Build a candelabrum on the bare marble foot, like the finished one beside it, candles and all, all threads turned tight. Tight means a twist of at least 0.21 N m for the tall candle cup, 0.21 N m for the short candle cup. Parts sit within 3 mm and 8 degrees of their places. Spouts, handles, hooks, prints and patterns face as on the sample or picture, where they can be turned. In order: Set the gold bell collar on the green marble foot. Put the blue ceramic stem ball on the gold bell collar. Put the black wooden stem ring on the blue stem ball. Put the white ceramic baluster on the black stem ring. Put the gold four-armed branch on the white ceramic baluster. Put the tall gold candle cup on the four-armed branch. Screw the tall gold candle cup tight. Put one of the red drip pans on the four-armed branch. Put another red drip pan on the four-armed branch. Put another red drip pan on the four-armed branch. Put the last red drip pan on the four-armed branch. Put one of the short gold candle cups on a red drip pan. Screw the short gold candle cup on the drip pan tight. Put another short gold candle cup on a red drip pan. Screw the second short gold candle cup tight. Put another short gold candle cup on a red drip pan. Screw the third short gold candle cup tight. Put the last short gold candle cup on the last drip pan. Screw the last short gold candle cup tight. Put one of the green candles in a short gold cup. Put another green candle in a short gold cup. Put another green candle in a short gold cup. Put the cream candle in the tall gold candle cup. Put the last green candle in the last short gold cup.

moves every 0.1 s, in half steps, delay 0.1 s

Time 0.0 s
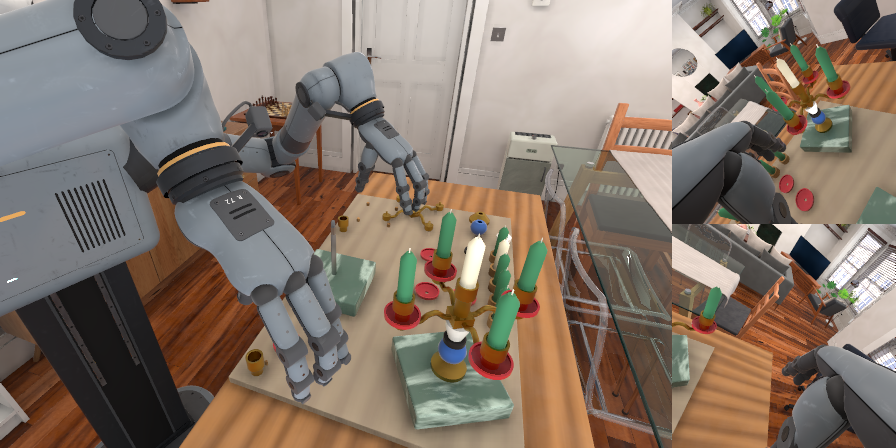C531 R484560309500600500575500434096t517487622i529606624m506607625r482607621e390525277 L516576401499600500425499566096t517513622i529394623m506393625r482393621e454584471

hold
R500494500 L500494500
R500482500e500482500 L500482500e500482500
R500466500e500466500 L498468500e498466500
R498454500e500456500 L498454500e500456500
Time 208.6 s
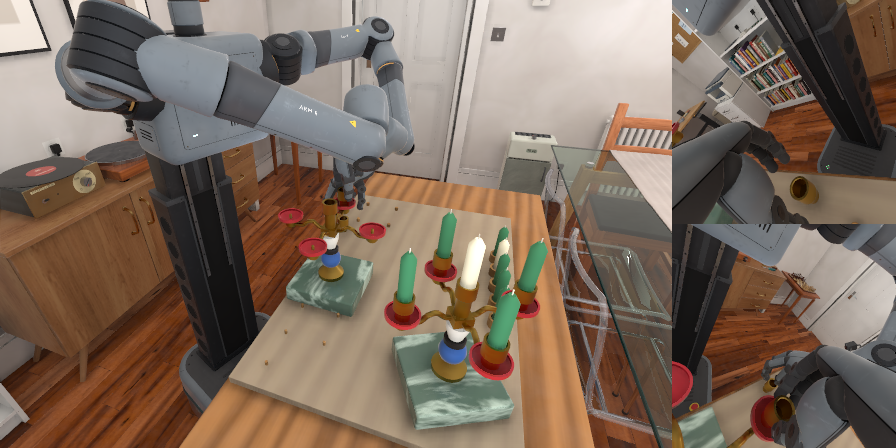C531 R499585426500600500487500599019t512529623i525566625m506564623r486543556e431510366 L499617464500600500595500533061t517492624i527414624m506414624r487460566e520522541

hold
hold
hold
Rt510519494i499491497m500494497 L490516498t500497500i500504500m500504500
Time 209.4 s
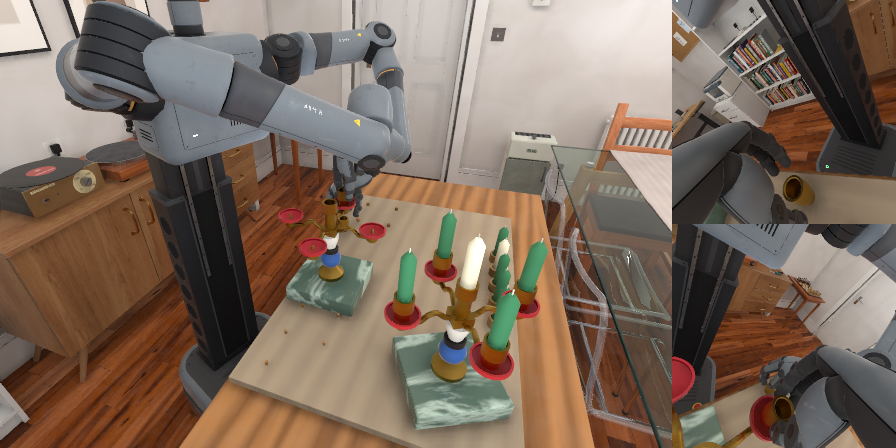C531 R499585426499600500480500598022t513527623i525567625m506564623r486543556e433511367 L497623464500600500595500533046t517485624i526423624m506422624r487460566e521525538

R497494499t501498500i500502500m500502500 L497512499t500490500i499511500m500511500
R497474499t502493500i501506500m500507500r500499502 Lt500490500i500505500m500505500
R495450496500496500500t503487500i501511500m500515500r500499505 Lt500500499i500499500m500500499
R483436480500476500500t503489500m500514501r500499505 Lt501492497i500504498m500503498r500500499
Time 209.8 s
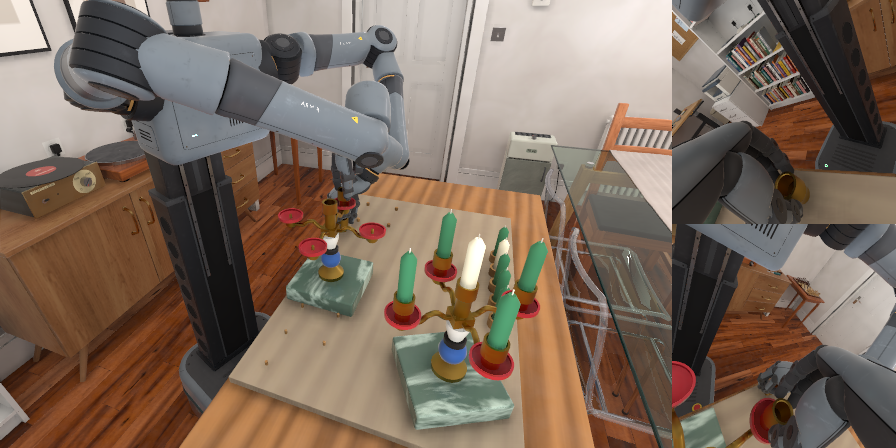C531 R498582426500600500481500598028t514524623i526570625m506568623r486543557e432509367 L497627463500600500595500533024t516475624i525434625m506435625r487460566e522527537

R467438463500452500500t502494500m500507501r500499505 Lt502482494i499511496m500508496r500500497
R451458440500434500500r500499505 Lt503475492i499515496m500512496
R439482424500426500500r500499504 L500500500i499515496m500509497r500500497
R433494417500424500500r500499504 Lt504476492i499517495m500509497r500500497
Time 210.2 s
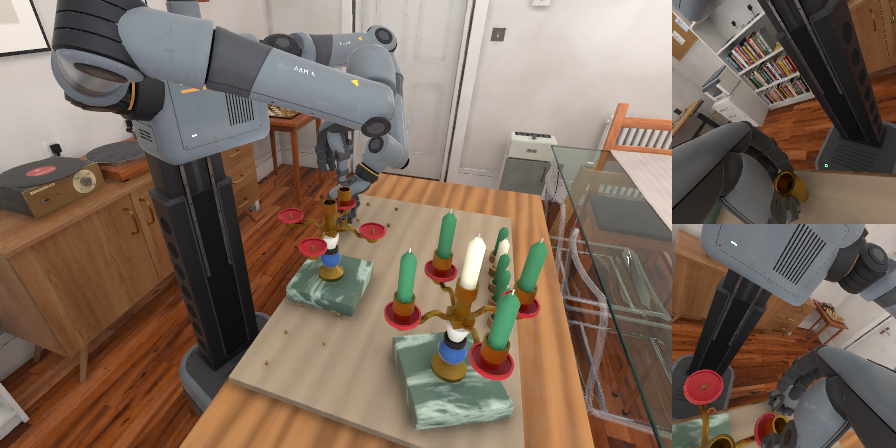C531 R491570418500600500451500587049t516514623i527580625m506580624r487541563e429505366 L496627463500600500595500533020t516472622i525434624m506438622r487460564e522527537

R431498418500424500500e473486487 Lt503483495i499514496m500505498r500500497
R430500419501424502500e469482487 Lt503484496i499513497m500505499r500500497
R430502419498424501500 Lr500500497
R431508418498424501500
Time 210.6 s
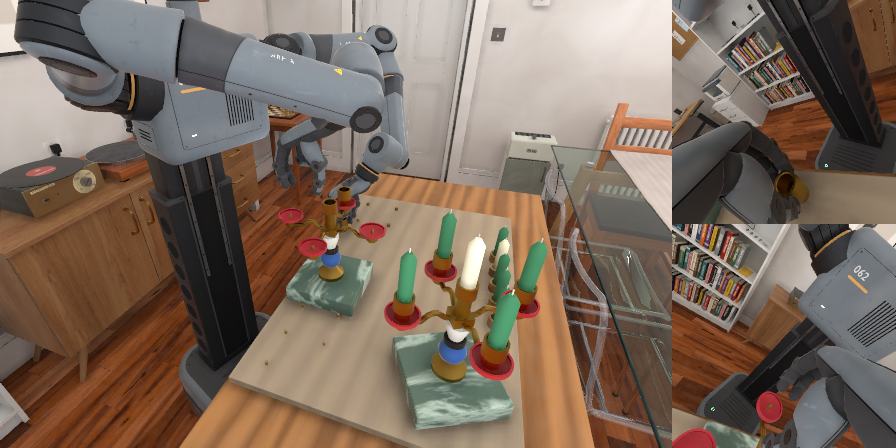C531 R477569400501600501412500547049t516514623i527580625m506580624r487540567e422502362 L497627463500600500595500533020t516473623i525434625m506439623r487460561e522527537

R431512418499424503500
R432520420499424503500e445470490 Lt503485496i499511496m500503498r500499498
R435528421498424501500e440466492 Lt503487497i499510497m500502499
R437536424498422501500e433482487 Li499509497r500499499
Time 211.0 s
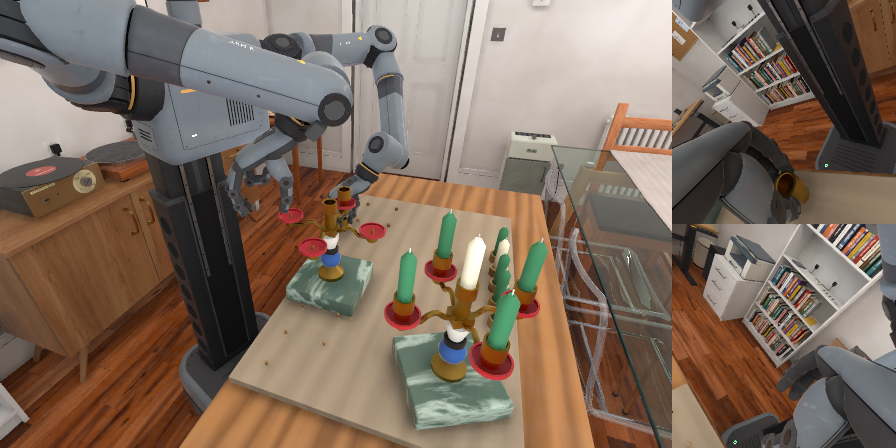C531 R462572383501600501400501492049t516514623i527580625m506580624r487540567e411498359 L496627463500600500595500533020t516473623i525435625m506439623r487460558e522527537

R436544427500422500500e427496484 Lr500499499
R438552426500424500500e420502485 Li499510497r500498499
R439556428500426500500e416508489 Lt503486496
R440556432500426500500e401520490 Lm500503499
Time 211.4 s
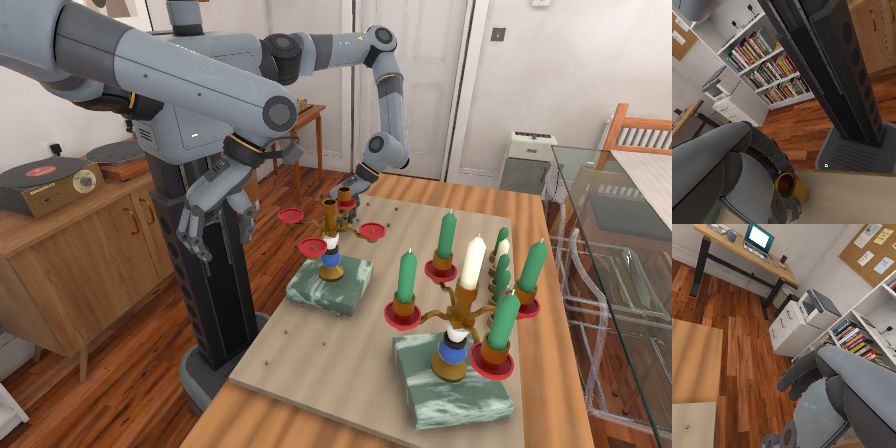C531 R449581366501600501420501439049t516514623i527580625m506580624r487540567e395496355 L497627464500600500595500533020t517473623i525434625m506439623r487458557e522527537

R446552438498430501500 Lt503484496i499511497
R455542451498444501500 Lm500504498
R469530466500460500500 Lt502483495
R486516485500480500500 Li499512496
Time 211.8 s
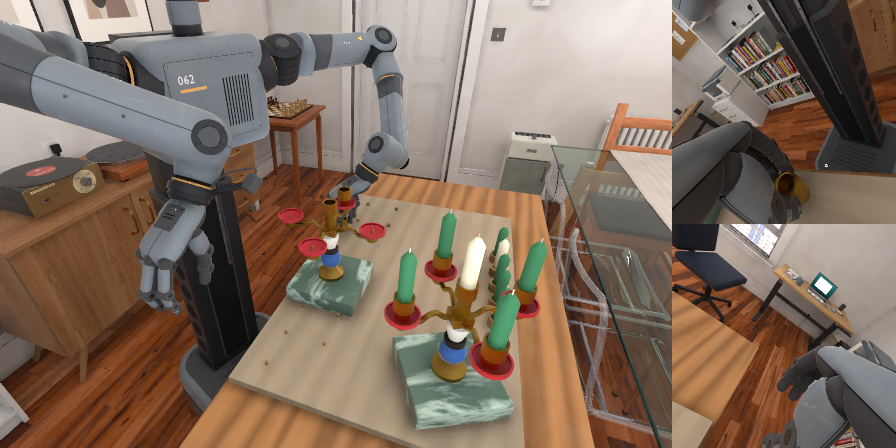C531 R437592353501600500459501409049t516514623i527580625m506580624r487540567e374500354 L496627463500600500595500533020t517473623i525434625m506439623r486457556e522527537

R495506496498494501500 Lt502485496m500503499
hold
hold
Lt503484496
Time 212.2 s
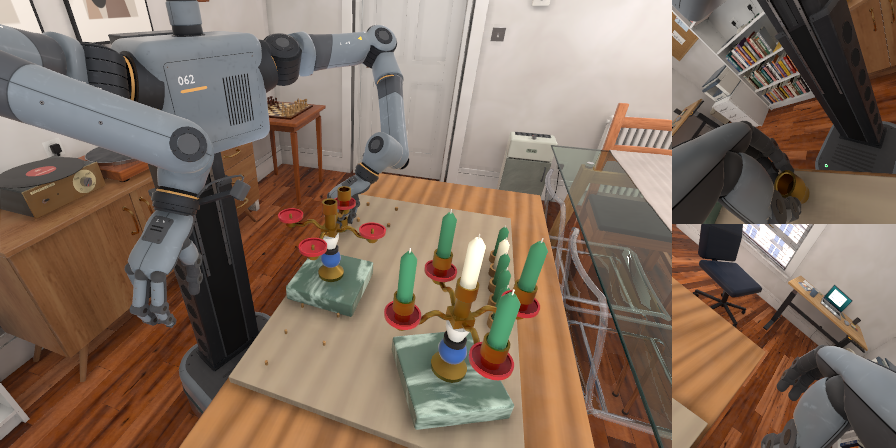C531 R435594351500600500467500405049t516514623i527580625m506580624r487540567e370501355 L497627463500600500595500533020t516473623i525435624m506439623r486457556e522527537

hold
L500492500
L500480500
L500464496
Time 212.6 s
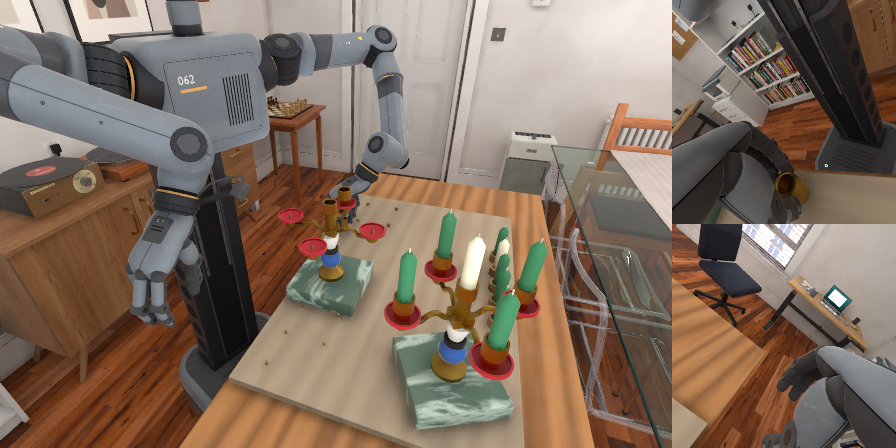C531 R435594351500600500467500405049t516514623i527580625m506580624r487540567e370501355 L496626463500600500595500533020t517473623i525434624m506439623r486457556e522527537

L502450490500498500500
L503432480500496500500t503482495m500505498
L506418468500494500500t503480494i499514496m500506497
L509410460500492500500t504477493i499515495m500507497
